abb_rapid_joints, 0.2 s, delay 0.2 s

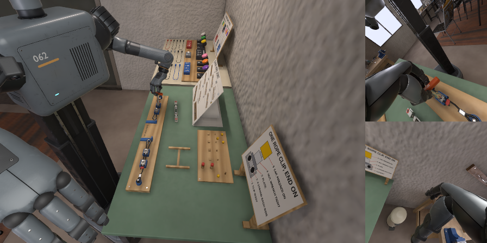R joints 27 50 8 138 55 -115 40, 477 -283 532, 0 0 -100, 100 0 0, 96, tips 17 -13 122, 29 106 123, 6 107 125, -18 107 121. L joints -54 36 32 109 86 -97 -126, 69 496 133, 1 0 -100, 10 99 1, 9, tips 17 -35 123, 25 -62 124, 6 -58 124, -13 -42 57. Torso joints 863. Base. Camera 671 -299 794, -34 65 -68, 88 47 2
T_ROB_R: MoveAbsJ [26.6,50.5,7.6,137.6,54.8,-115.2,40.0], vmax, fine, tool0;
T_ROB_R: g_MoveTo 96.0;
T_ROB_R: Set_thumb [16.8,-12.7,121.9];
T_ROB_R: Set_index [29.1,106.0,123.5];
T_ROB_R: Set_middle [5.6,107.0,124.6];
T_ROB_R: Set_ring [-18.0,106.8,121.1];
T_ROB_L: MoveAbsJ [-54.3,36.4,32.1,109.4,86.2,-97.1,-126.2], vmax, fine, tool0;
T_ROB_L: g_MoveTo 8.8;
T_ROB_L: Set_thumb [17.1,-34.6,123.2];
T_ROB_L: Set_index [24.8,-61.7,124.3];
T_ROB_L: Set_middle [5.6,-58.1,123.9];
T_ROB_L: Set_ring [-13.5,-42.2,57.1];
Set_torso [862.7];
Set_base [0.0,0.0,0.0];

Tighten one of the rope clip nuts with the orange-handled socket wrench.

T_ROB_R: MoveAbsJ [26.7,50.5,7.5,137.6,54.8,-115.2,40.0], vmax, fine, tool0;
T_ROB_L: MoveAbsJ [-54.4,45.8,22.7,113.3,77.8,-100.5,-144.8], vmax, fine, tool0;
T_ROB_L: g_MoveTo 0.0;
T_ROB_L: Set_thumb [19.0,-53.0,116.8];
T_ROB_L: Set_index [23.9,-52.0,121.3];
T_ROB_L: Set_middle [5.6,-50.1,120.4];
T_ROB_L: Set_ring [-13.3,-41.4,57.6];
Set_base [0.0,0.1,0.0];
